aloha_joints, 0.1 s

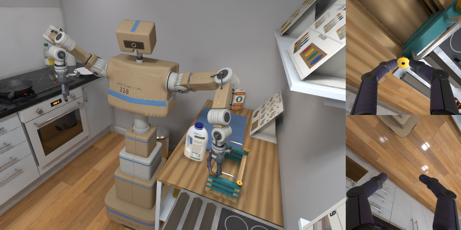R joints 151 45 -118 124 -84 42 123, 294 -311 332, 1 0 -100, 80 61 0, 62, tips 0 -40 146, 0 39 147. L joints -40 124 7 92 -49 24 -24, 339 551 129, 0 0 -100, 77 64 0, 19, tips 0 18 145, 0 -18 146. Torso joints 536. Base. Camera 1076 544 837, -83 -24 -50, -32 94 7
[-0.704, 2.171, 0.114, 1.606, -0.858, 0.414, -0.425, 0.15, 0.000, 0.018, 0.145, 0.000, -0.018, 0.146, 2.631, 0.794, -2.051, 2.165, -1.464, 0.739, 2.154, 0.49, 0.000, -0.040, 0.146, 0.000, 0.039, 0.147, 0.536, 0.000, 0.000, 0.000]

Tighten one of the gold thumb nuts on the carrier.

[-0.704, 2.185, 0.095, 1.605, -0.835, 0.425, -0.528, 0.03, 0.000, 0.006, 0.142, 0.000, 0.000, 0.139, 2.630, 0.794, -2.051, 2.165, -1.464, 0.739, 2.154, 0.49, 0.000, -0.040, 0.146, 0.000, 0.039, 0.147, 0.536, 0.000, 0.000, 0.000]
